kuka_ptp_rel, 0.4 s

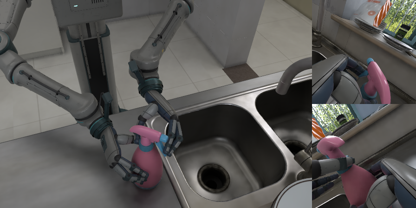R joints 72 28 92 69 -5 23 -27, 766 0 83, 45 83 -34, 88 -47 0, 72, tips 15 7 122, 21 94 122, 4 95 123, -13 96 120, -28 92 103. L joints 100 22 65 76 17 50 -28, 776 13 160, 63 -62 -46, -70 -72 2, 64, tips 16 -11 122, 22 -86 123, 5 -92 123, -13 -82 120, -27 -83 106. Torso joints 760. Camera 1151 -126 713, -65 25 -72, 35 94 1

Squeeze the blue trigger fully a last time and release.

R: PTP_REL {A1 0.00, A2 0.06, A3 0.01, A4 0.07, A5 -0.02, A6 0.01, A7 0.01}
R: GRIP(56.9)
L: PTP_REL {A1 0.13, A2 -0.06, A3 -0.41, A4 -0.31, A5 -1.07, A6 0.07, A7 0.05}
L: GRIP(93.1)
L: SET_thumb({thumb_x -0.7, thumb_y 25.8, thumb_z -1.0})
L: SET_index({index_x -0.2, index_y -24.0, index_z -5.8})
L: SET_middle({middle_x -0.8, middle_y -17.0, middle_z -0.2})
L: SET_ring({ring_x 0.0, ring_y -20.2, ring_z 0.0})
L: SET_little({little_x -0.6, little_y -14.6, little_z -5.5})
